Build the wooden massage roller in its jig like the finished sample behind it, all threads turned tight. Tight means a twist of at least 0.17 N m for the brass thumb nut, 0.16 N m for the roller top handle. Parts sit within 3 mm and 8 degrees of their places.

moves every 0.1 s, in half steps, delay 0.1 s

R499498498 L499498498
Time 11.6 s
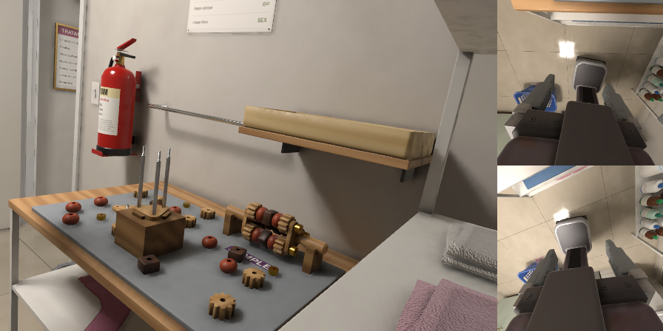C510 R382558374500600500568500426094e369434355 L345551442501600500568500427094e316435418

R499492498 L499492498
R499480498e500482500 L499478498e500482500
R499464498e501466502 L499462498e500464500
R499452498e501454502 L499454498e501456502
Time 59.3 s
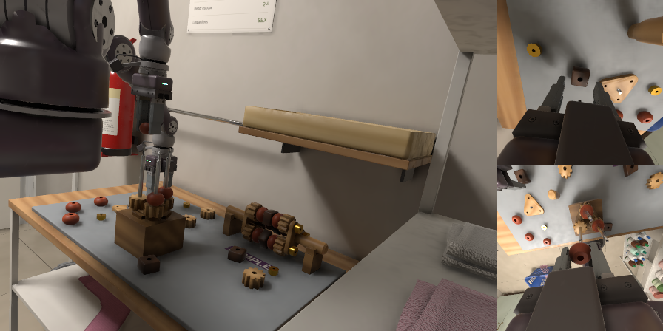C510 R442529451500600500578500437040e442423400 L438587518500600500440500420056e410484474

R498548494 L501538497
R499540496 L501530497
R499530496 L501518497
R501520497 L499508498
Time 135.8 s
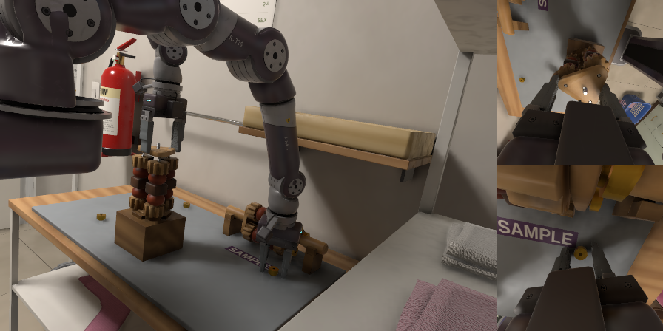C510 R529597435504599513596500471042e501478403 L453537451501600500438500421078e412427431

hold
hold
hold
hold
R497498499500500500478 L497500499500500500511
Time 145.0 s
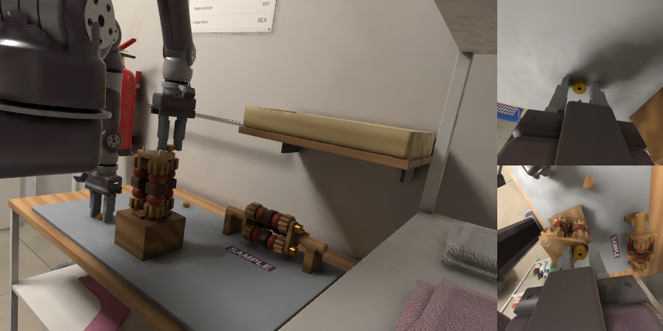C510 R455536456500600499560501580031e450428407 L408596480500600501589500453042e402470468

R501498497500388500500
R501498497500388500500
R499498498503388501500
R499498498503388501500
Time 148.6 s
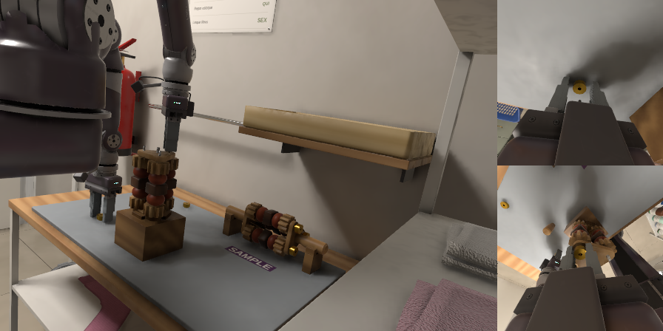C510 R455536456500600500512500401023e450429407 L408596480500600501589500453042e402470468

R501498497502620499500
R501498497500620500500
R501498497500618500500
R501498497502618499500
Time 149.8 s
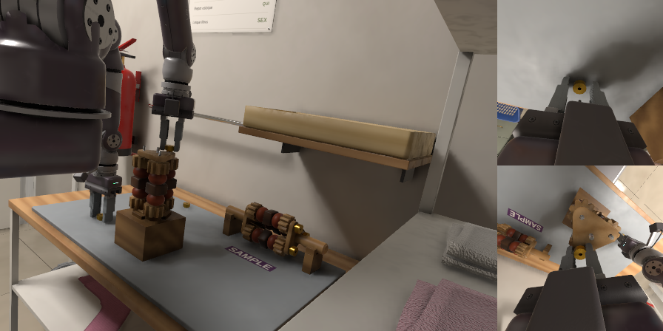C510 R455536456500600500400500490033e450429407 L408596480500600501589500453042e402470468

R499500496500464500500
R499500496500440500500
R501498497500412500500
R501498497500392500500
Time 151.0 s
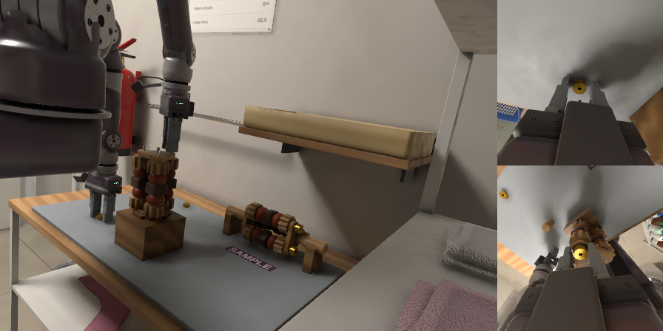C510 R455536456500600500563501422031e450429407 L408596480500600501589500453042e402470468

R501498497500378500500
R499498496500378500500
R499500496500378500500
R501498497500378500500
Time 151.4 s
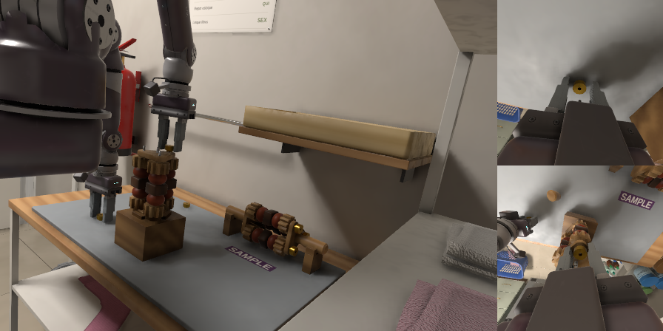C510 R455536456499600500600501498031e450429407 L408596480500600501589500453042e402470468

R501498497500378500500
R501498497502378499500
R499498498502378499500
R499498498500378500500
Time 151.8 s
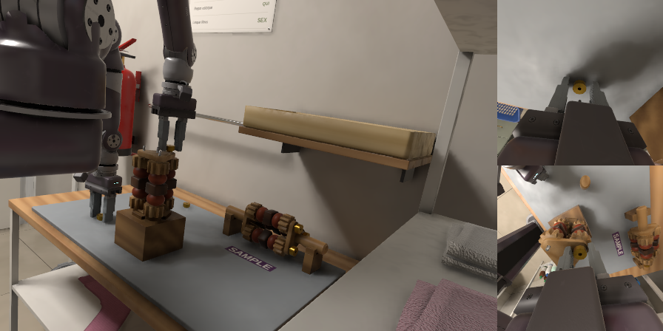C510 R455536456499600500565500576031e450429406 L408596480500600501589500453042e402470468

R499498496500378500500
R501500497500378500500
R501500497502380499500
R501498497502388499500
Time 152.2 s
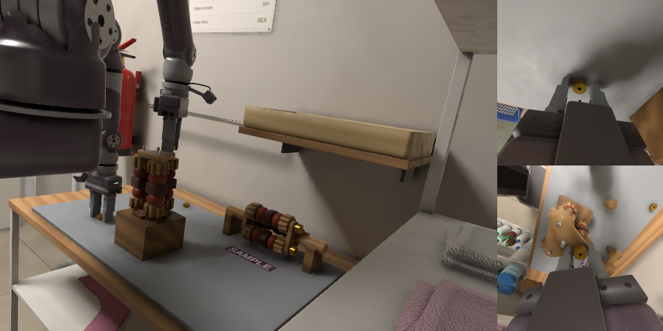C510 R455536456500600500483500599031e450429407 L408596480500600501589500453042e402470468

R499498496500426500500
hold
hold
hold
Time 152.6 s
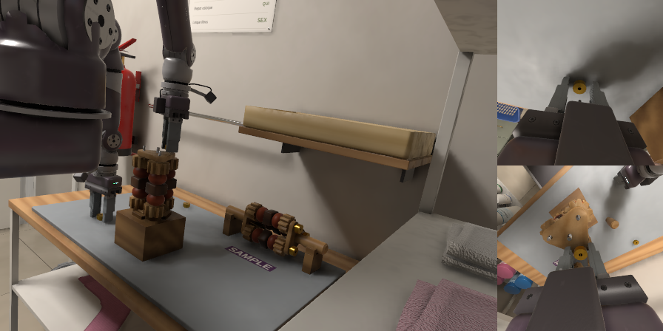C510 R455536456500600499452500588031e450429407 L408596480500600501589500453042e402470468

R501498497502506499489
R501498497502514499500
R501498497500536500500
R501498497500560500500
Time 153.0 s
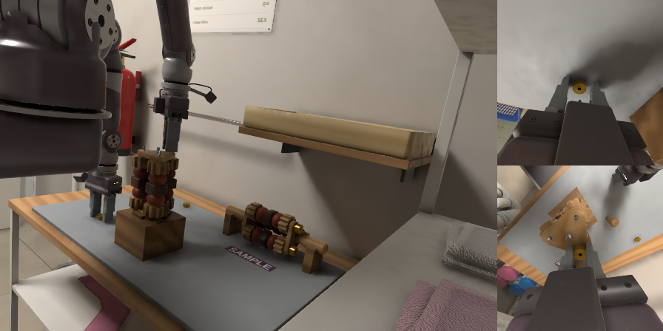C510 R455536456500600500464500593024e450429407 L408596480500600501589500453042e402470468

R501498497500588500495
R501498497500608500500
R501498497500620500500
R501498497500622500500
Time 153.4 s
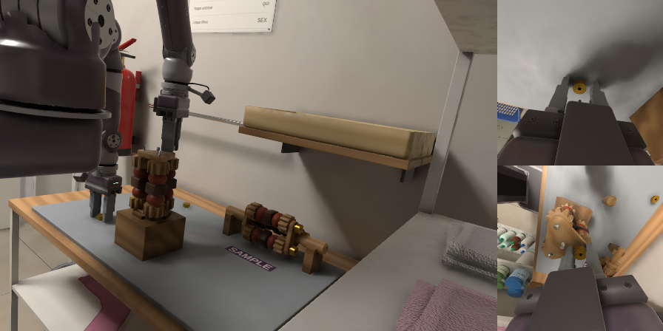C510 R455536456500600500535500594024e450429407 L408596480500600501589500453042e402470468

R501498497500622500500
R501498497500622500500
R501498497500622500500
R501498497500622500500
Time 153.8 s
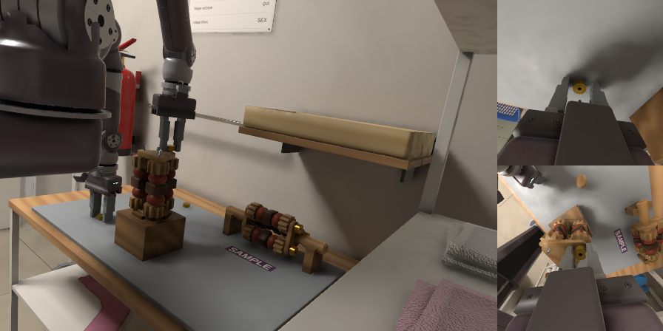C510 R455536456500600500594501533024e450429407 L408596480500600501589500453042e402470468

R501498497502622499500
R501498497502622499500
R499498498500622500500
R499498498500622500500
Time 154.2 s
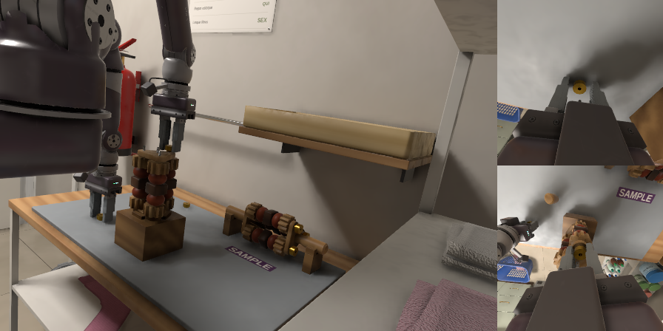C510 R455536456500600500586500449024e450429407 L408596480500600501589500453042e402470468

R501498497500622500500
R499498496503622501500
R501498497502622499500
R499498498500622500500
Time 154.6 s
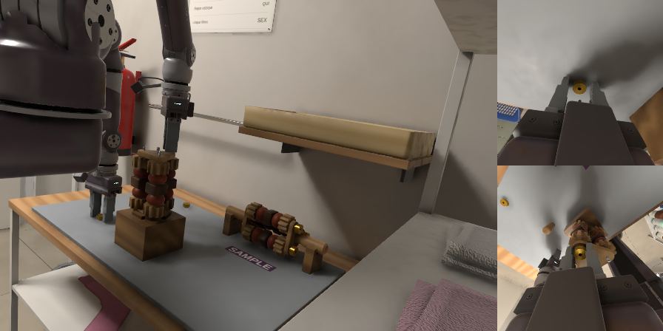C510 R455537456500600500516500401024e450429406 L408596480500600501589500453042e402470468

R499498498501622502500
R501498497501622502500
R501498497500622500500
R499498498500622500500
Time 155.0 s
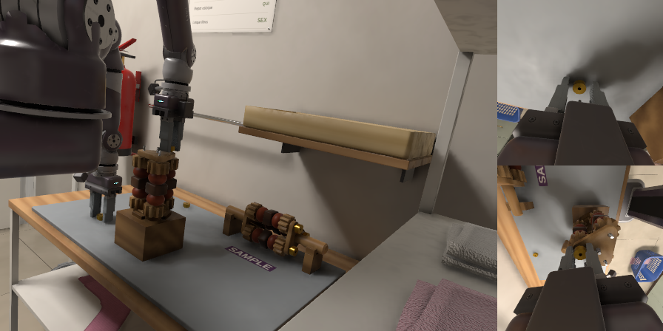C510 R455537456500600500434500425024e450429406 L408596480500600501589500453042e402470468

R499498498500622500500
R501498497502614499500
R501498497502574499500
R501498497500530500500
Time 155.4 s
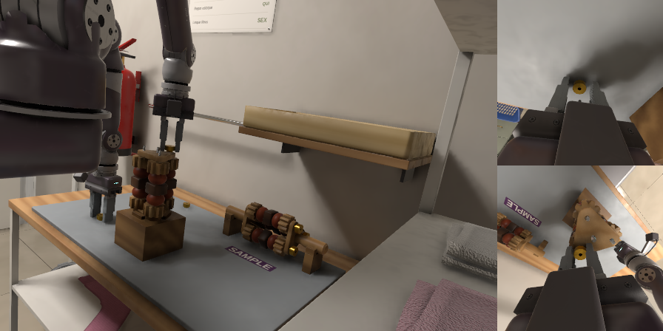C510 R455537456500600500401500489024e450429406 L408596480500600501589500453042e402470468

hold
hold
R499498498500494500510
R499498498500484500507
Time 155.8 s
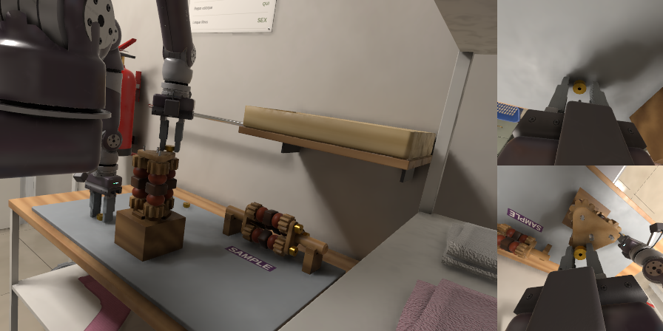C510 R455537456500600500400500490029e450430406 L408596480500600501589500453042e402470468

R501498497500464500500
R499498496500440500500
R499498496500412500500
R501498497500392500500
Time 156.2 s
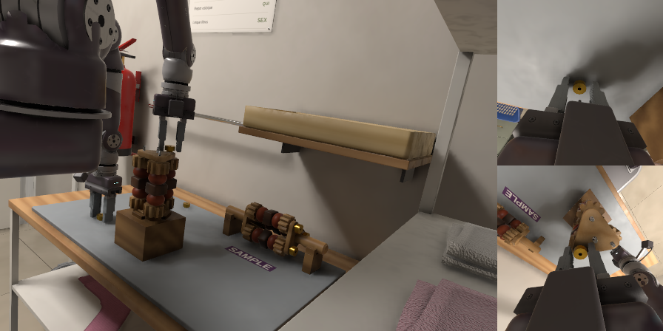C510 R455536456500600500413500451031e450429406 L408596480500600501589500453042e402470468

R501498497500382500500
R501500497500380500500
R501500497500376500500
R501498497500378500500
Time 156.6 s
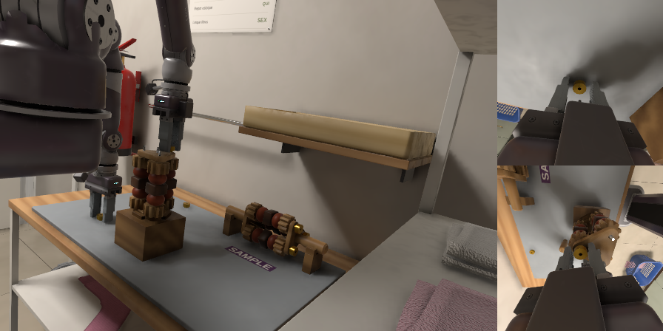C510 R455537456500600500480500402031e450430406 L408596480500600501589500453042e402470468

R501498497501378502500
R499498496500378500500
R501498497500378500500
R499498498500378500500
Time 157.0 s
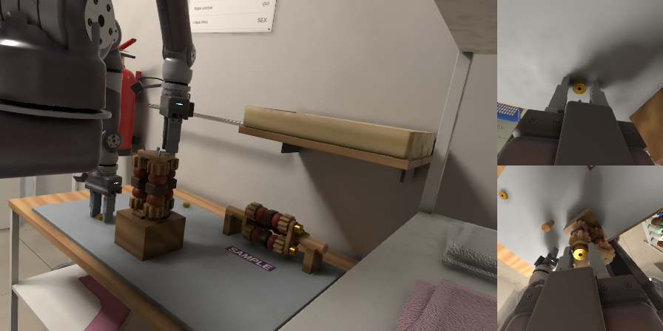C510 R455537456500600500562500422031e450429406 L408596480500600501589500453042e402470468

R499498498500378500500
R501498497500378500500
R501498497500378500500
R499500496500378500500
